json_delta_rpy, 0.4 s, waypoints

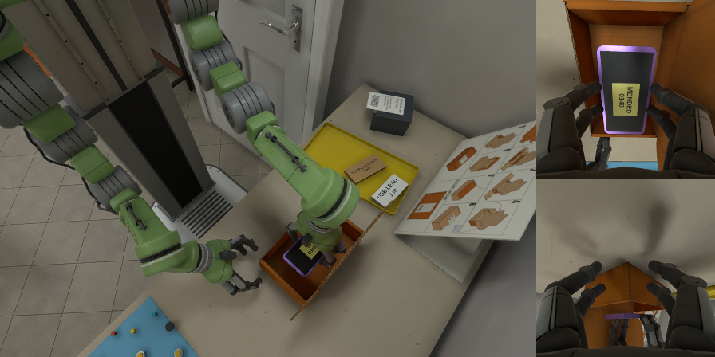R 519 -98 849, 37 45 -81, -77 63 0, 64, tips 19 -40 147, 18 40 146, -18 40 147, -18 -40 146. L 609 37 903, 0 0 -100, 100 -2 0, 66, tips 19 41 146, 18 -41 146, -18 -41 146, -18 41 146. Base. Camera 688 -170 1578, -36 34 -87, 73 68 -4

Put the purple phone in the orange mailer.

{"right": {"position": {"x": -0.1, "y": 0.2, "z": 0.4}, "thumb": {"thumb_x": 0.0, "thumb_y": -0.8, "thumb_z": -0.1}, "index": {"index_x": 0.0, "index_y": -0.4, "index_z": 0.2}, "middle": {"middle_x": 0.0, "middle_y": -0.3, "middle_z": 0.0}, "ring": {"ring_x": 0.0, "ring_y": 0.4, "ring_z": 0.1}}, "left": {"position": {"x": 0.1, "y": 0.3, "z": -39.6}, "rotation": {"roll": -0.1, "pitch": 0.2, "yaw": 0.8}, "grip": 0.41, "thumb": {"thumb_x": 0.0, "thumb_y": -16.1, "thumb_z": -2.3}, "index": {"index_x": 0.0, "index_y": 24.1, "index_z": -4.1}, "middle": {"middle_x": 0.0, "middle_y": 24.2, "middle_z": -4.1}, "ring": {"ring_x": 0.0, "ring_y": -25.0, "ring_z": -4.2}}, "base": {"forward": 0.5, "left": 0.1, "turn_left": 0.0}}
